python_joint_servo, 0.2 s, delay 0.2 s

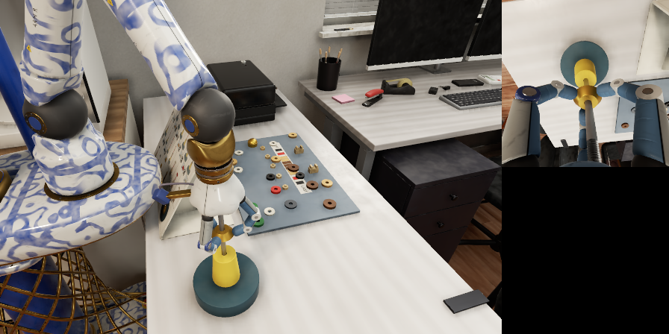R joints 33 20 -13 121 10 41 -108, 336 -260 164, 2 4 -100, 59 81 4, 35, tips 0 -22 132, 24 13 133, -24 12 132. Torso joints 576. Base. Camera 284 -670 607, 21 79 -57, 96 -27 -1
arm.servo_j([0.582, 0.352, -0.228, 2.105, 0.181, 0.714, -1.877])
arm.gripper.move(0.035)
arm.move_thumb(0.000, -0.022, 0.132)
arm.move_index(0.024, 0.013, 0.133)
arm.move_middle(-0.024, 0.012, 0.132)
torso.move(0.576)
base.move(0.000, 0.000, 0.000)

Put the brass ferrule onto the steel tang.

arm.servo_j([0.582, 0.352, -0.229, 2.105, 0.181, 0.716, -1.877])
arm.gripper.move(0.049)
arm.move_thumb(0.000, -0.031, 0.132)
arm.move_index(0.029, 0.016, 0.133)
arm.move_middle(-0.029, 0.015, 0.133)
